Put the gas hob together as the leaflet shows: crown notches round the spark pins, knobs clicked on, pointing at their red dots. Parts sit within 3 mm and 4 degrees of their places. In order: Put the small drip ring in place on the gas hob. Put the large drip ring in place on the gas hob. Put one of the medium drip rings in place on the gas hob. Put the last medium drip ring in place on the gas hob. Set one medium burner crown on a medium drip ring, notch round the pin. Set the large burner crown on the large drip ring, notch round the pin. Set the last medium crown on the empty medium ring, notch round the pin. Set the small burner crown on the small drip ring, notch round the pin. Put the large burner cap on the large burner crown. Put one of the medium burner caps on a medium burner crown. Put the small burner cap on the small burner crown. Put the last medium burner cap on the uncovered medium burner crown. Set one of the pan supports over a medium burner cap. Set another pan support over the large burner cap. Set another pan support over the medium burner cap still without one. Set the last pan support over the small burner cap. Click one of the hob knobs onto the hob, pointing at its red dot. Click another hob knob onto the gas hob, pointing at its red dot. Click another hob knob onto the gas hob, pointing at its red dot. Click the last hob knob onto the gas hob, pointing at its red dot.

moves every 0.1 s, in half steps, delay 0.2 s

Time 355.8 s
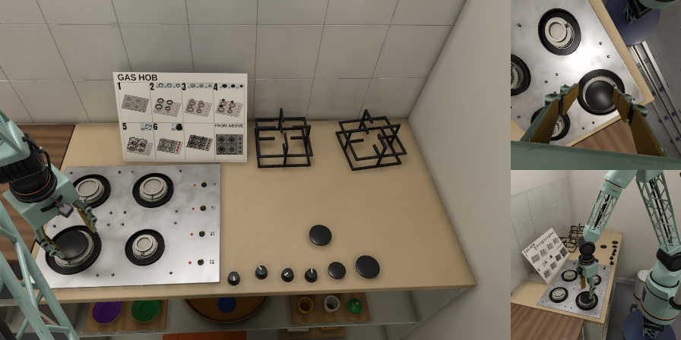C551 R388729374500600500437500422087e413542323

R634496511500516497500
R634500511499518494500
R633498509499520494500
R634500511499522494500
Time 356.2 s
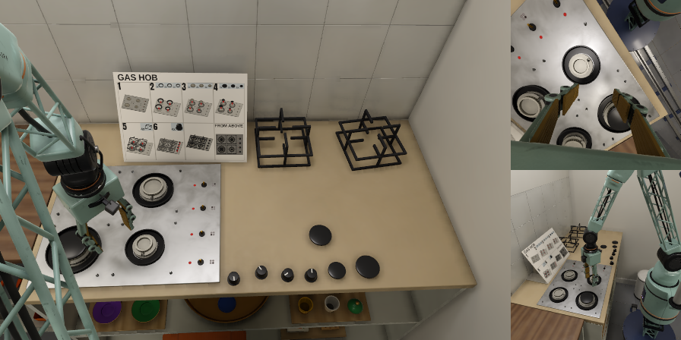C551 R415728376498600500431498428087e429539324

R634500508499522494500
R634500508501522493500
R636500509501520493500
R634502511501520493500
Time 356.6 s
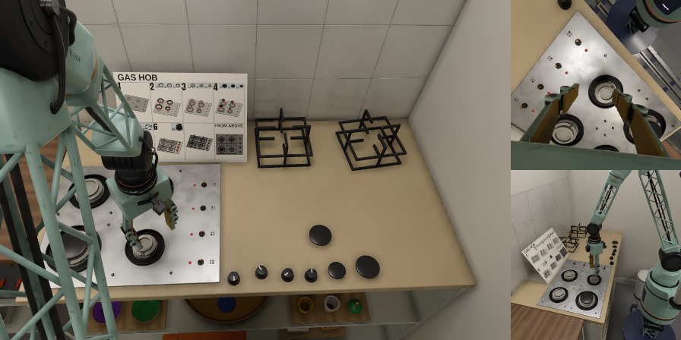C551 R443728378497600500421497439088e446538325

R634502511501522493500
R634500508499522492500
R636500509498522493500
R634500511499520494500
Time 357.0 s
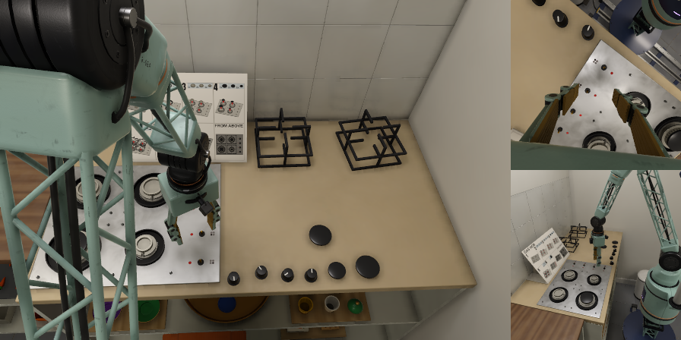C551 R470728380497600500412498452087e462539326

R634502511499520494500
R634500508499522492500
R636502512499522492500
R634500511501520493500
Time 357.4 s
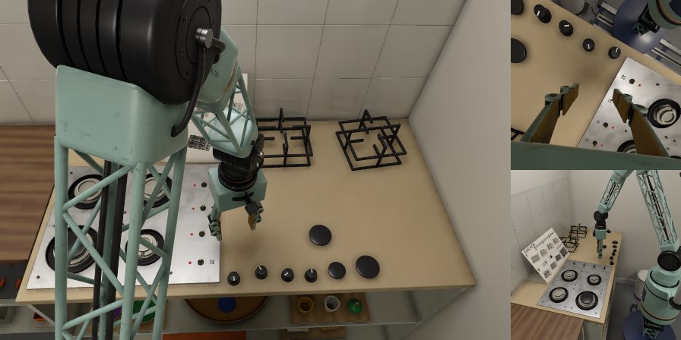C551 R498728382497600500406497466087e478541326

R634502511499520494500
R636504509499520494500
R634510511498516493500
R632514511499512492500
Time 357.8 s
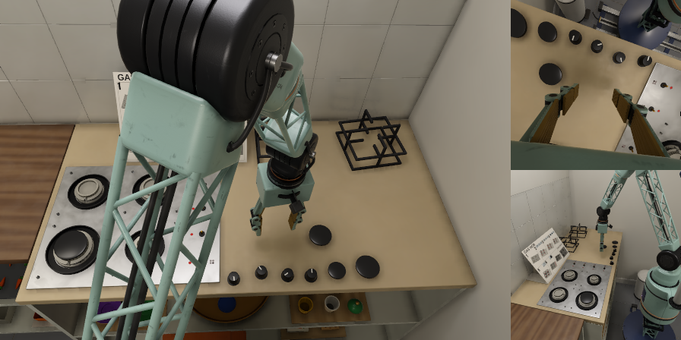C551 R526727385497600500402497480087e493545327

R619522511501508493500
R597530508
R563534506
R530530504
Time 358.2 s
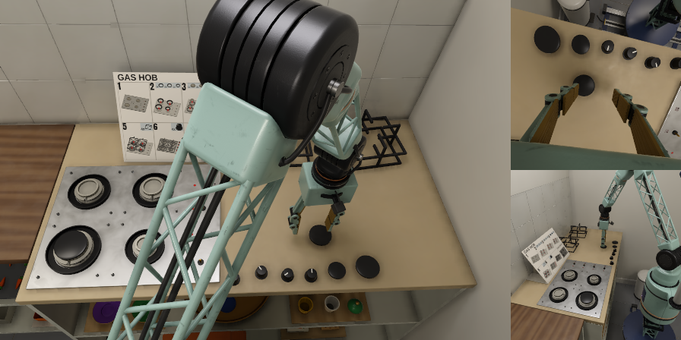C551 R552731387498600500401498488087e509552329

R509516502
R502508501
hold
hold
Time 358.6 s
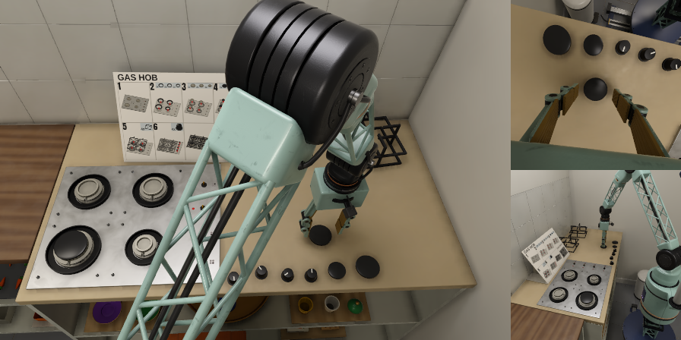C551 R558736387499600500401499488088e515557332

R500512503
R500524503
R500532503
R500528503500502500474
